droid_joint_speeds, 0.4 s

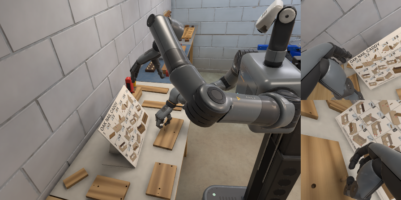R joints 0 40 -27 117 32 -54 5, 505 -170 48, 6 5 -100, 83 56 8, 7, tips 17 30 108, 25 63 109, 6 44 75, -13 40 66. L joints 100 50 -56 91 -105 97 -120, 538 -1 491, 0 0 -100, -100 0 0, 96, tips 17 13 122, 29 -106 123, 6 -107 125, -18 -107 121. Torso joints 760. Base. Camera 414 756 892, 14 -81 -57, -99 -11 -8

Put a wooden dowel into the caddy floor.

[0.27, -0.10, -0.12, -0.17, -0.01, -0.23, 0.09, 0.93, 0.000, 0.000, 0.000, 0.000, 0.000, 0.000, 0.000, 0.000, 0.000, 0.000, 0.000, 0.000, 0.00, 0.00, 0.00, 0.00, 0.00, 0.00, 0.01, 0.00, 0.000, 0.000, 0.000, 0.000, 0.000, 0.000, 0.000, 0.000, 0.000, 0.000, 0.000, 0.000, 0.000, 0.000, 0.000, 0.000]
